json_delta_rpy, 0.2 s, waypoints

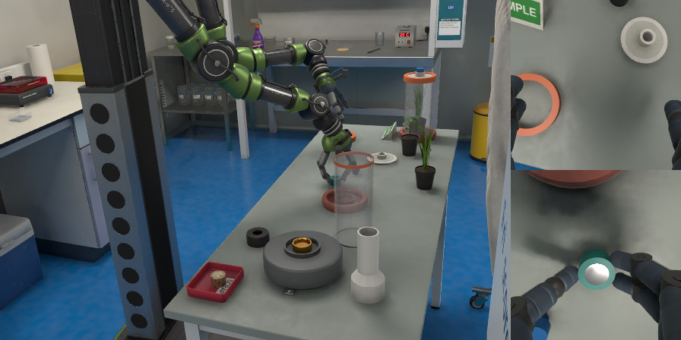R 529 97 28, -4 -1 -100, -95 -30 4, 29, tips 0 -24 146, 12 21 147, -12 22 146. L 508 396 144, 47 2 -88, 10 -99 3, 126, tips 0 75 145, 12 -74 147, -12 -74 147. Camera 777 -1414 695, -29 88 -38, 95 29 -7

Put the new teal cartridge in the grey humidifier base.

{"right": {"position": {"x": 0.1, "y": 0.0, "z": -0.2}, "grip": 0.10, "thumb": {"thumb_x": 0.0, "thumb_y": 11.4, "thumb_z": -4.5}, "index": {"index_x": 0.0, "index_y": -9.4, "index_z": -3.6}, "middle": {"middle_x": 0.0, "middle_y": -7.5, "middle_z": -2.5}}, "left": {"position": {"x": 0.2, "y": 0.2, "z": -0.1}, "rotation": {"roll": 0.0, "pitch": -0.1, "yaw": 0.0}}}
